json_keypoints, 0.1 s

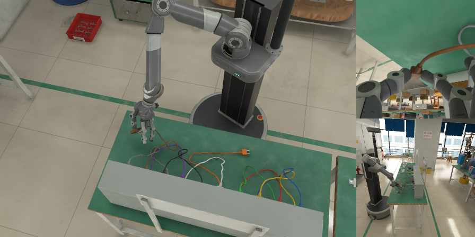R 649 -209 899, 54 -9 -84, 17 99 0, 15, tips 0 -20 175, 30 95 176, 0 19 177, -30 107 171. Base. Camera 1091 554 2471, -35 -35 -87, -64 77 -5
{"arm": {"points": [584.5, -198.8, 999.7, 646.3, -226.9, 899.1, 652.1, -192.1, 899.2], "thumb": [0.0, -19.6, 174.9], "index": [30.3, 94.6, 176.1], "middle": [0.0, 18.9, 176.5], "ring": [-30.3, 107.3, 170.8]}, "base": [0.0, 0.0, 0.000]}

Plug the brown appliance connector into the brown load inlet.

{"arm": {"points": [587.6, -203.2, 1000.7, 653.3, -210.1, 900.0, 652.5, -189.7, 900.1], "thumb": [0.0, 15.8, 155.1], "index": [30.3, 94.2, 176.3], "middle": [0.0, -30.2, 144.6], "ring": [-30.3, 107.5, 170.7]}}
